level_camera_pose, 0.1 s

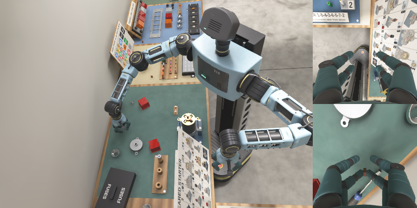R -417 1295 792, 0 100 0, -87 0 -49, 22, tips 19 -19 131, 19 19 131, -19 9 128, -19 -9 128. L 134 1044 415, 0 100 0, -100 0 7, 50, tips 19 33 131, 19 -33 132, -19 -33 131, -19 34 131. Base. Camera 2124, -13 80 59, 99 16 0
R396824448500600500413500451022t500500500i500500500m500500500r500500500 L533761354500600500400500507050t500500500i500500500m500500500r500500500 B500500500

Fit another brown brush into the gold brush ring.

R396822448500600500413500451022m500478487r500522487 L533761354499600500400499507050t500501500m500500499r500500499
